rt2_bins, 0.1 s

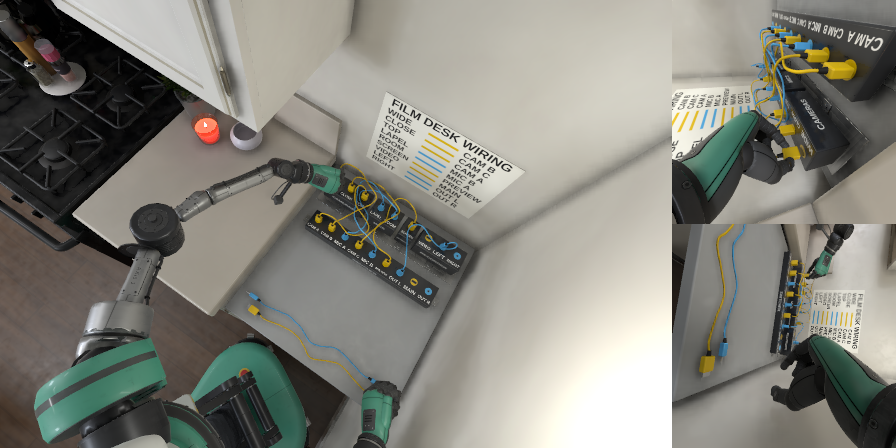R 477 -114 140, 71 -21 -67, 30 96 1, 16, tips 15 25 124, 15 69 125, 7 43 74, -10 40 67, -21 39 60. L 679 472 95, 68 30 -66, -42 91 -2, 5, tips 14 -33 124, 15 -61 126, 6 -45 63, -10 -43 56, -22 -42 51. Base. Camera 346 77 1028, 25 27 -93, 86 -51 8

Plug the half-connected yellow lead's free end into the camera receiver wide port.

0 128 128 128 128 128 128 213 128 128 128 128 128 128 128 128 128 128 128 128 128 128 128 128 129 127 128 128 125 255 128 128 128 128 128 128 128 128 128 128 128 128 128 128 128 128 128 128
